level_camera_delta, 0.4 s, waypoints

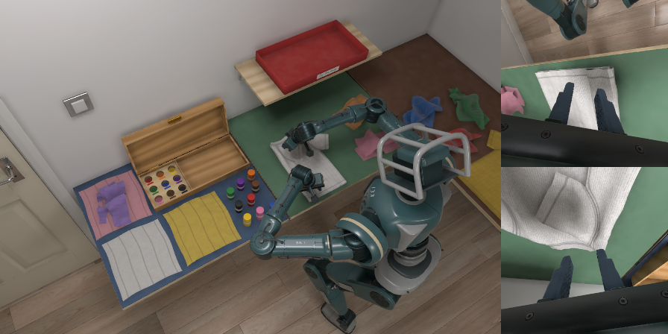R 191 1479 1077, -26 89 39, -65 14 -75, 35. L 293 1484 846, 38 90 21, -92 40 -3, 31. Base. Camera 1570, 2 84 54, 100 -2 0

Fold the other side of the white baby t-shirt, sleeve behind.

R576490521485476505500 L552492532504544527500 B500500500
